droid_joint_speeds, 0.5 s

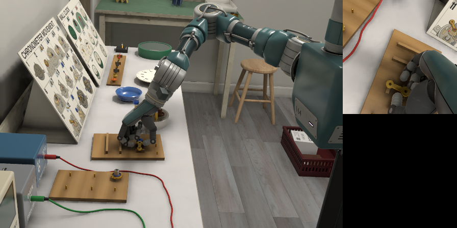R joints 101 54 -115 118 60 -58 87, 507 -129 15, -14 19 -97, 98 -13 -17, 12, tips 18 27 106, 18 66 108, 6 43 74, -10 42 64, -22 41 58. Torso joints 643. Camera 600 920 623, -15 -89 -43, -99 13 8

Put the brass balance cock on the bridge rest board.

[0.18, 0.02, 0.03, 0.03, 0.20, -0.08, -0.09, 0.87, 0.000, 0.000, 0.000, 0.000, 0.000, 0.000, 0.000, 0.000, 0.000, 0.000, -0.002, 0.002, 0.002, -0.002, 0.003, -0.001]
